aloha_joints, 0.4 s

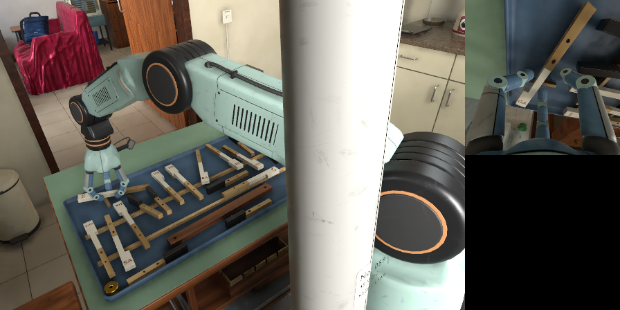R joints -18 67 46 3 59 -149, 646 239 851, 2 9 -100, -97 25 0, 33, tips 0 -25 147, 21 12 147, -21 12 147. Torso joints 305. Base. Camera -144 337 1415, 70 -46 -55, -57 -82 -5
[-0.319, 1.161, 0.811, 0.051, 1.026, -2.595, 0.24, 0.000, -0.025, 0.147, 0.021, 0.012, 0.147, -0.021, 0.012, 0.147, 0.305, 0.000, 0.000, 0.000]

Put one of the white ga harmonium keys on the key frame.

[-0.319, 1.161, 0.810, 0.051, 1.026, -2.596, 0.12, 0.000, -0.014, 0.147, 0.015, 0.008, 0.147, -0.014, 0.008, 0.147, 0.305, 0.000, 0.000, 0.000]
